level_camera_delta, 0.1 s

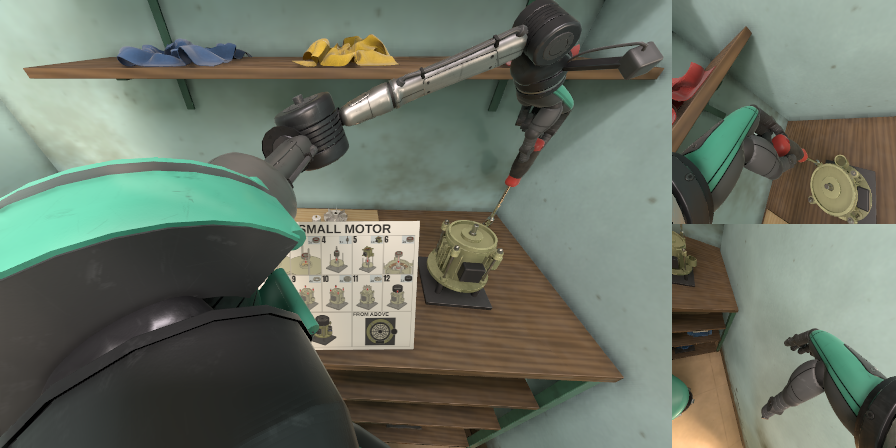R 420 103 -261, 0 100 0, 76 0 66, 96, tips 15 -12 123, 21 106 124, 4 106 125, -13 107 122, -28 104 102. L 380 190 452, 8 100 5, -84 10 -54, 14, tips 15 -26 124, 15 -66 125, 7 -45 63, -10 -43 56, -22 -42 51. Base. Head 57 39. Camera 584, 0 63 77, 100 0 0

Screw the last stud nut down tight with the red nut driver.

R501500499t500500500 L502499499500442489486t503463484i507537482m500500500r500500500l500500500 B500500500 E500500
